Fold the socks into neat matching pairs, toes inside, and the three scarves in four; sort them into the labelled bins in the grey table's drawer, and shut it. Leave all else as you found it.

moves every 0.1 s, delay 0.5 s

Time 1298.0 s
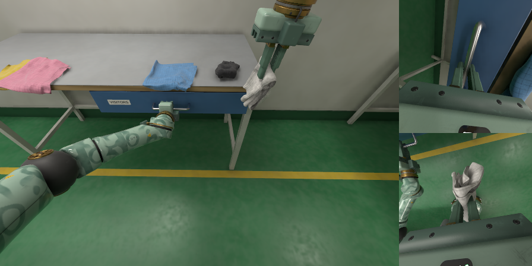C547 R537552340495600499600505503011e587505285 L464617391500537593500407537011e420575287 E500548

L500500490
L500500492
hold
hold
L500500495
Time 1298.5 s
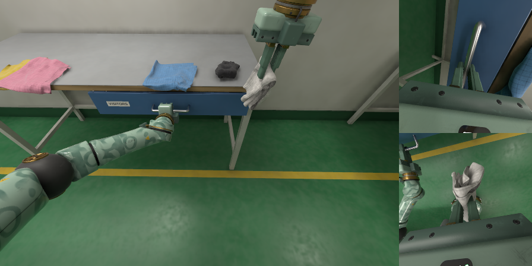C547 R537552340495600499600505503011e587505285 L464617388500537593500407537011e417576286 E500548

L500500492
L500500488
L500500484
L500500481
L500500479
L500500478
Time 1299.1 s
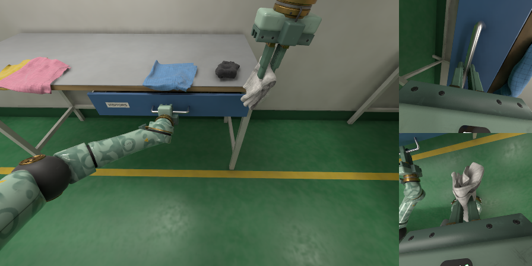C547 R537552340495600499600505503011e587505285 L464617386500537593500407537011e416577285 E500548

L500500477
L500500476
L500500476
L500500477
L500500477
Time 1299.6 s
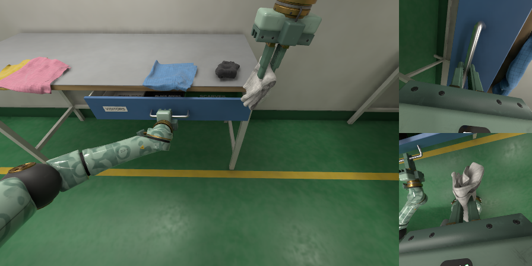C547 R537552340495600499600505503011e587505285 L464618377500537593500407537011e410579281 E500548

L500500476
L500500476
L501500476
L501500476
L501499476
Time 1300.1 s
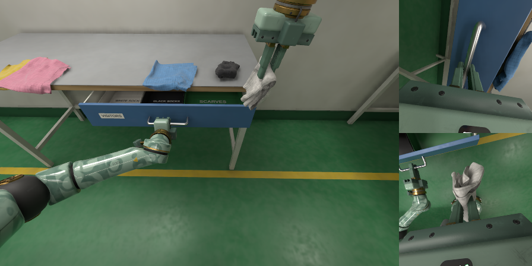C547 R537552340495600499600505503011e587505285 L464618366500537593500407537011e405583276 E500548

L501499476
L501499476
L501499476
L501499476
L501499476
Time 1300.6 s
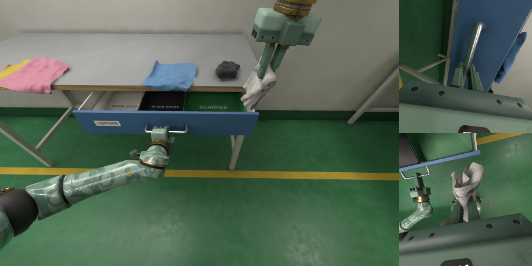C547 R537552340495600499600505503011e587505285 L464618355500537593500407537011e401586270 E500548

L501499476
L501499478
L501499482
L501499485
L501499488
